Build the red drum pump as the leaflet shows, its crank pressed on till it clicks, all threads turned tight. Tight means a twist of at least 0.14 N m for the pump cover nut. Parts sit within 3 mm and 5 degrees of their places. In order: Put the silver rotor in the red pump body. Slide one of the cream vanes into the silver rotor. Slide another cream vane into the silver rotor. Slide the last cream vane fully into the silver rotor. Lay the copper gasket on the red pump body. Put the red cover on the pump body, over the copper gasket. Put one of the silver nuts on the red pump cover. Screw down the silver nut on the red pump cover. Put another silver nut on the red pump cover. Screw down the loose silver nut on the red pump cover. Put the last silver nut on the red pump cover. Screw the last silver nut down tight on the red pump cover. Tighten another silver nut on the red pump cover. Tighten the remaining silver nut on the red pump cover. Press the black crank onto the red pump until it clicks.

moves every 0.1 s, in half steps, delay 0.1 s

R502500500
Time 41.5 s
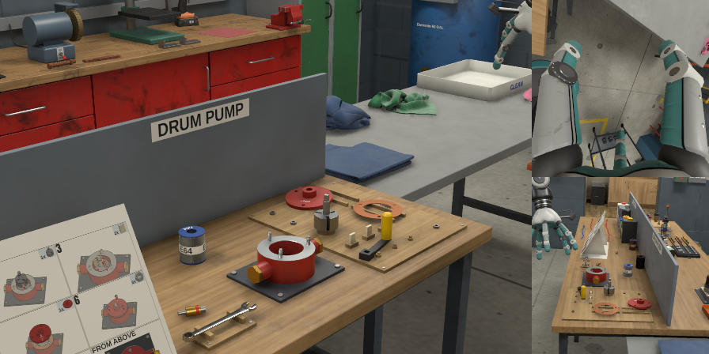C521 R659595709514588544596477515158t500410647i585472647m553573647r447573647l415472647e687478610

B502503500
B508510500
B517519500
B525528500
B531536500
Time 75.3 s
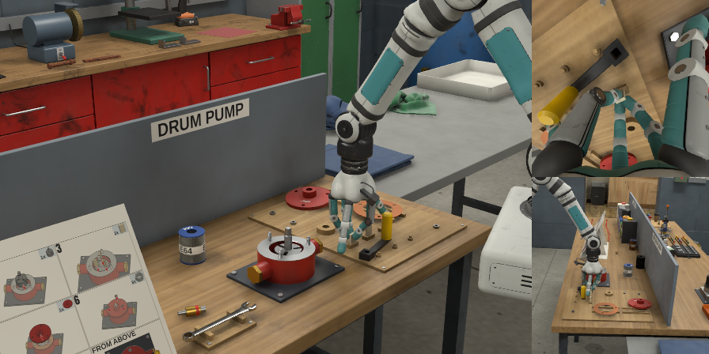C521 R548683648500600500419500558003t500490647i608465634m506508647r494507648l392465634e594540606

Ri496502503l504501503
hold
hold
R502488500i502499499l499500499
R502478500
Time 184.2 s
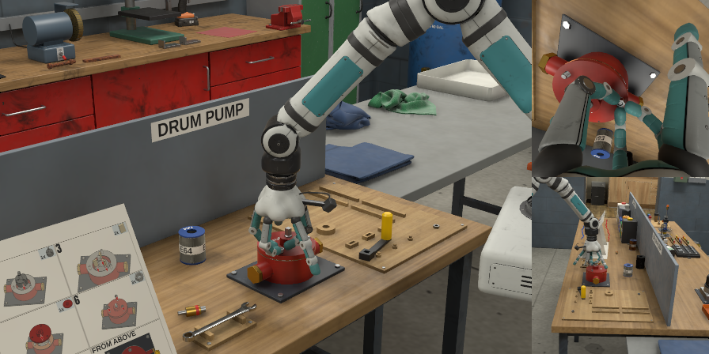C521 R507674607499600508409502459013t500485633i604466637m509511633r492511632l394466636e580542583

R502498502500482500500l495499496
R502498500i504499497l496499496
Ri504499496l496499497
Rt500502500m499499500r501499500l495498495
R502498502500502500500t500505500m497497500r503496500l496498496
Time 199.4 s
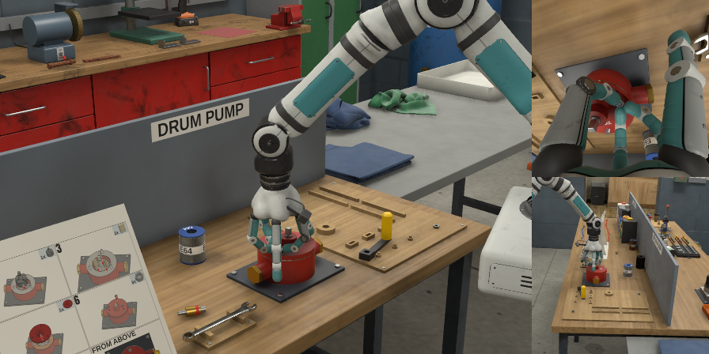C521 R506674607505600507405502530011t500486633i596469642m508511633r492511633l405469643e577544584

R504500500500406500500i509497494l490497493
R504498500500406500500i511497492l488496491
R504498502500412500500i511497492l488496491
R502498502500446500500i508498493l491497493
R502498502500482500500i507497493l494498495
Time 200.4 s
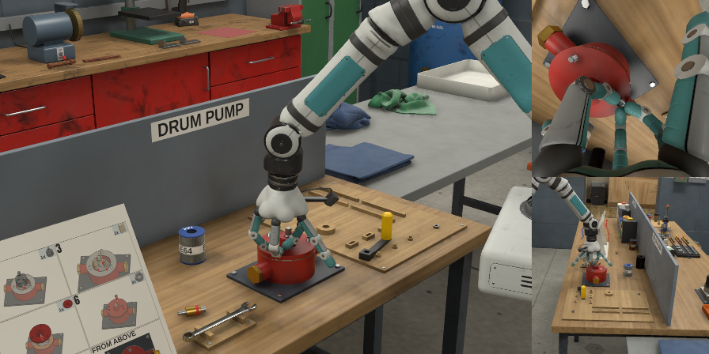C521 R507674607497600508421503438012t500486633i611464631m509511633r492512633l387463629e580541584

R502498500500544500500t500500499m497496500r503495500
R502500500500578500500t500503497i499500501m498498497r502498497
R502502502500592500500t500505495i496501504m497498496r502497495l502501502
R504502502500594500500i495501505l504501504
R502500502500594500500i494502505r502496496l505502505
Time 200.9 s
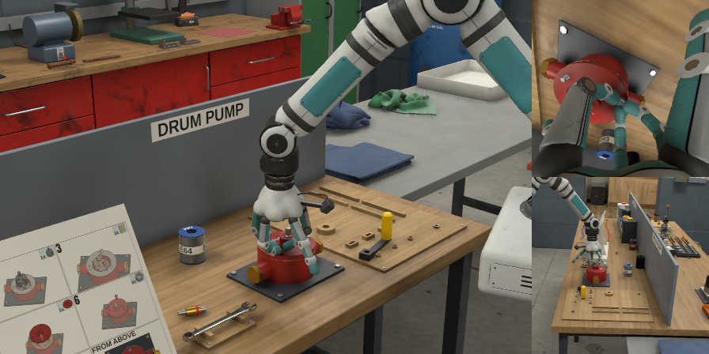C521 R506674607501600509401503483008t500487633i612464630m508509633r493510634l388464630e579542583

R502498502500594500500i495502504r503495496l506502505
R502498502500594500500t500506496i495502504m496496496l505502504
R502498502500588500500i498501502l504501503
R502498502500554502500t500507495i499500500r504494495l506502504
R502498500500518502500i500499500m495495495l506502504
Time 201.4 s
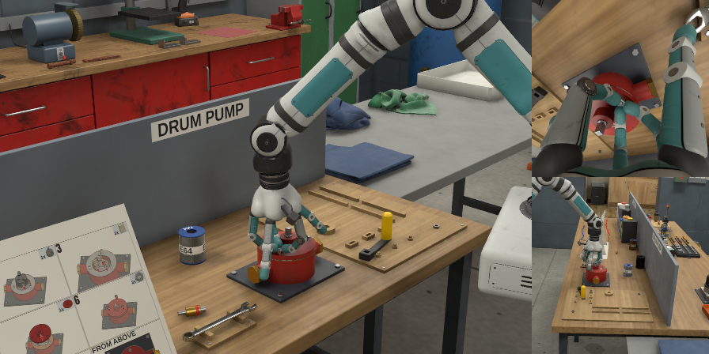C521 R507674607508600504425503566008t500488633i601467639m507510633r493510633l395466636e576545585

Ri499500501l506502504
Ri496501503l507502504
Rt500506496i497501502m497496496r503495496l504501503
Rt500502499i500500499m499499499r501498499l499500500
R502498502500492500500t500499500i502499498m501500500r500501500l496499497
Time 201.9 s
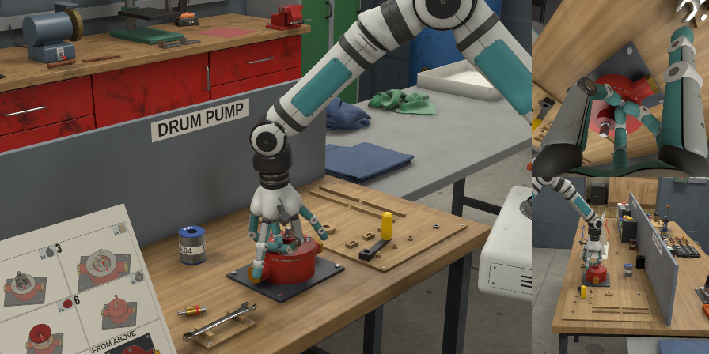C521 R507674607508600504430503571008t500488633i599468640m507510633r493510633l404469642e576545585

R502500502500458500500i504499497m501501500
R502500500500422500500t500498500r499502500l498499498
R504498500500408500500i504499497m501502500
R504498502500406500500i504499497
R504498502500406500500i507498495l494498496
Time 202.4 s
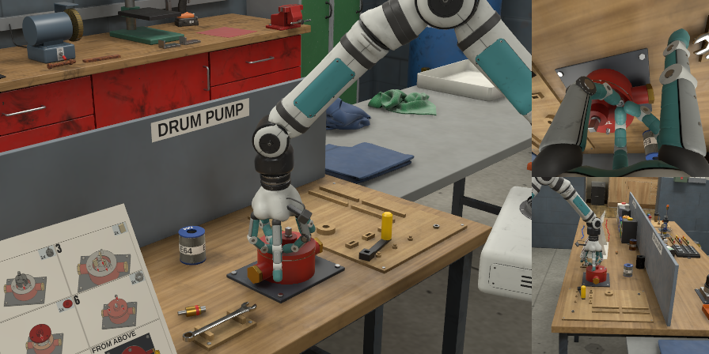C521 R506674607505600507404503530011t500486633i597468642m508510633r492511633l400468639e577544584

R502498500500406500500i513496490l491497494
R502498500500406500500r500500499l490497492
R504498500498412500500i508497494l493498494
R504498502498446500500l495498496
R502498502500482500500i504499497l497499497
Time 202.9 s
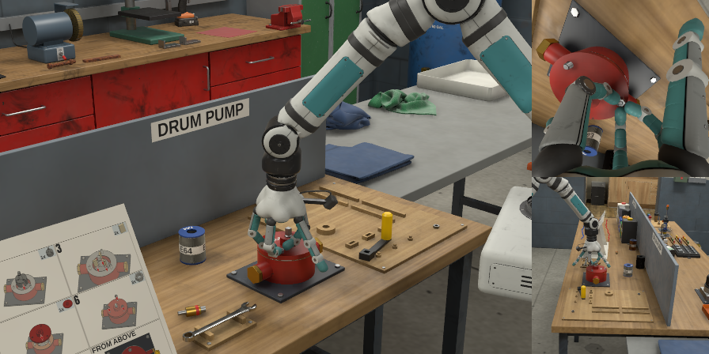C521 R506674607498600508417503445013t500486633i607465635m509511633r492512633l391465632e580542584

Ri505499495
Ri504499496l499500499
Rt500502499i503499497m499499500r501499500
R502498502500502502500t500506499m497496500r503496500
R502498502500510502500l497499497
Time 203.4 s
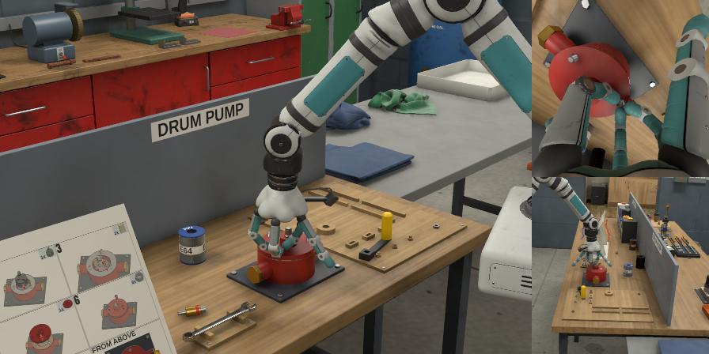C521 R506674607497600508421503438012t500486633i609465633m509511633r492512632l390464632e580542584

R502498500500542500500t500501500m497496500r503496500
R502500500500576500500t500502498m498498498r501499499
R502502500500592500500t500505496i501499499m496497496r502497497l500500499
R502502500500596500500t500508494i498501502m495496495r503496495l503501502
R502500500498596500500t500509494i495502504m495495495r504495495l506502505
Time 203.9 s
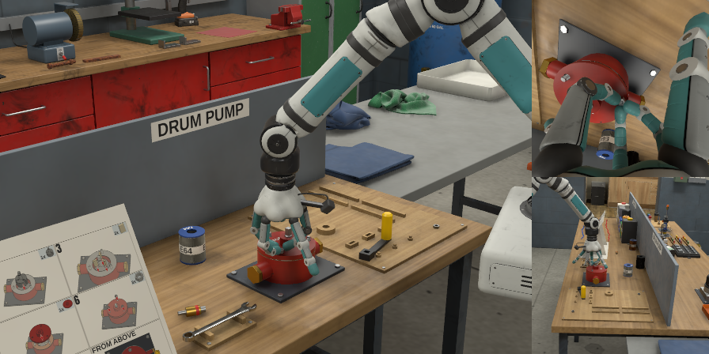C521 R506674607501600509402502483008t500487633i610464632m508509634r493509633l390464632e579542583

R502500502498596500500t500508494i493502506l505502504
R502500502500594500500i493502505l504501503
R502500502500588500500i494502505
R502500500500556500500
Ri495502503l500500499
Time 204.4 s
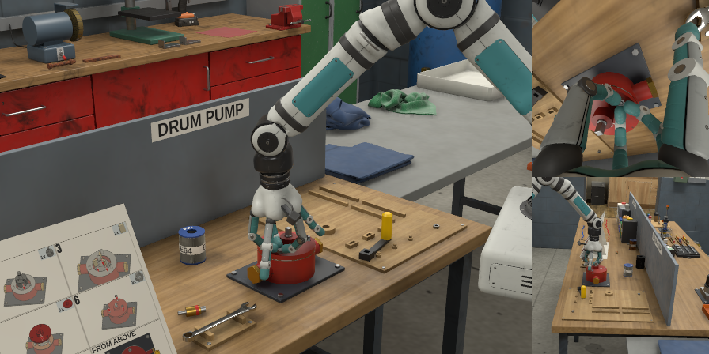C521 R507674607507600504424503565008t500488633i602467638m508510633r493509633l400468640e576545585

Ri497501502
hold
Rt500506495i499500501m496496496r503496496l497499498
Rt500502499i499500500m499498499r501499499l497499498
R502500500500490500500t500499500i499500500m500501500r500501500l498499499
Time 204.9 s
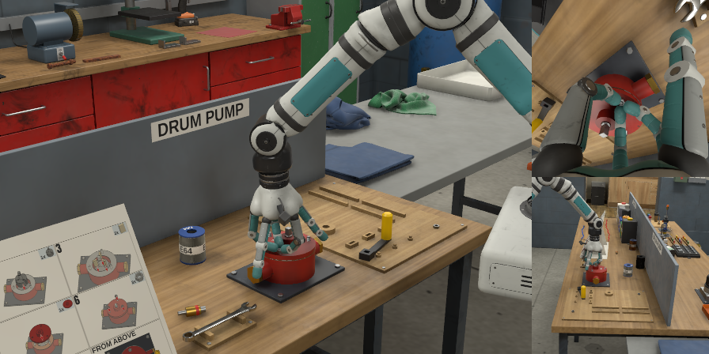C521 R507674607508600504430503572008t500488633i598468641m508510633r493509633l404469643e576545585

R502500500500456500500i501500499m501501500
R502500500500422502500t500498500r499501500
R502500500500408502500m501501500r499501500
R504498500500406500500t500498500m501502500r499502500l498500499
R504498502500406500500r499503500
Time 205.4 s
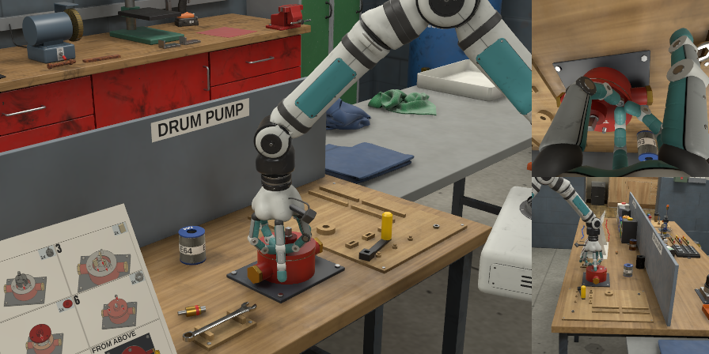C521 R506674607504600508402502521011t500486633i598468641m509511633r492510633l403468642e577544584

R504498502500406500500i504499497r499502500l496499497
R504498502500406500500i509497493l493498495
R504498500500412500500t500501499i511496492m500500499r500499499l491497493
R502498500500446500500i510496492l493498495
R502498500500482500500r500499500l491497492
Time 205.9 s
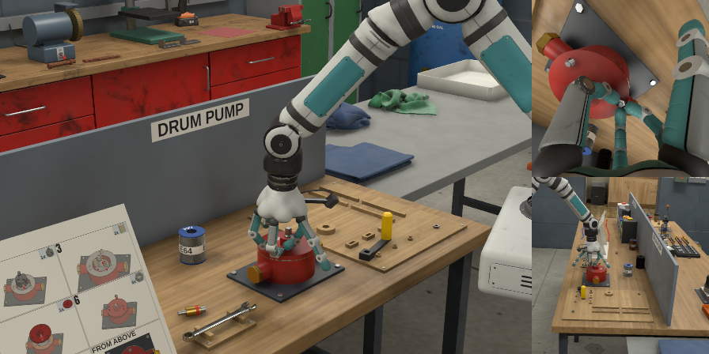C521 R507674607497600508419502441014t500485633i607465634m509512633r491512633l395466637e580542584

Ri504499497
R502498502
Rl497499497
hold
Rt500503500m498497500r503497499l499499499
R502498502500502500500t500505500i502499498m497496500r503496499
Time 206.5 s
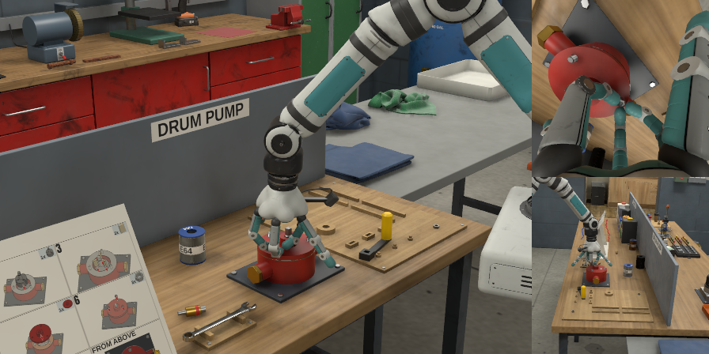C521 R506674607497600508421503438013t500486632i611464631m509512632r491512633l388464630e580541584

R502498502500526500500r503496500
R502498500500562500500t500501500m499500500r500499500
R502500500500586500500t500502497i500500499m498498497r502498497l501501501
R502502500500594500500t500505495i497501503m496496495r503496495l505502505
R502500500500594500500t500507494i494502506m496495495r504495495l506502505
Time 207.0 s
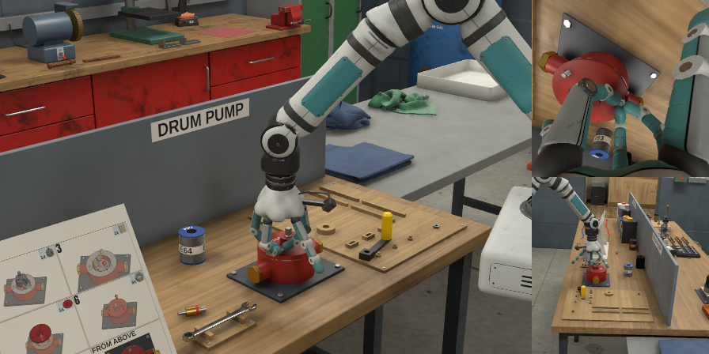C521 R506674607501600509403503474008t500488633i612464630m508510633r493510633l388463629e579542583

R502498500500594500500i493502506l506502505
R502498502500594500500i493502505l506502505
R502498502500594502500i494502505l506502505
R502498500500572502500i495502503l506502505
R502498500500534500500i495502504l506502504
